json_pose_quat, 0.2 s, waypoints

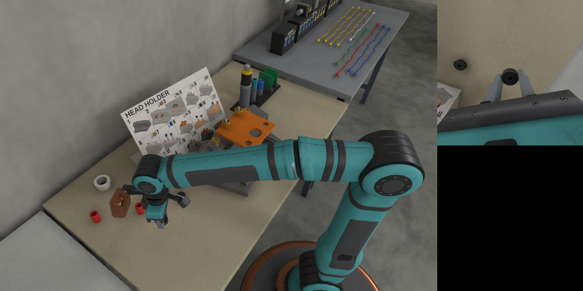R 313 476 104, 0 0 -100, -91 40 0, 33. Base. Camera -211 488 949, 65 -24 -72, -35 -94 1
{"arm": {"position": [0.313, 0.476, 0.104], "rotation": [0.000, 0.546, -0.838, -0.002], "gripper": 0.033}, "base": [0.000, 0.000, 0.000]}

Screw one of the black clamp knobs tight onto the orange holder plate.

{"arm": {"position": [0.358, 0.422, 0.143], "rotation": [-0.002, 0.683, -0.730, 0.001], "gripper": 0.000}}
